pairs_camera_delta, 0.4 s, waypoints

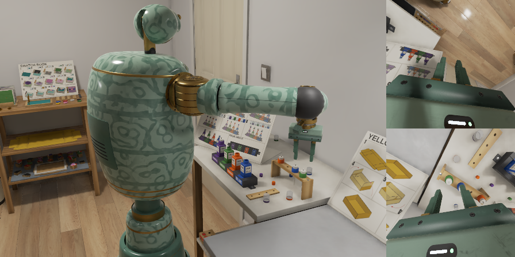R 401 103 1298, 3 94 34, -92 -11 38, 44. L -61 -88 1805, 3 95 32, -70 -21 69, 24. Base. Camera 691, -3 -94 -33

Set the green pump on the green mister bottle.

R: position x=+4 y=+8 z=-2 rotation rx=+0.1 ry=+0.1 rz=-0.3 | L: position x=+0 y=+0 z=+1 | base forward=+0 left=+0 turn_left=+0.0
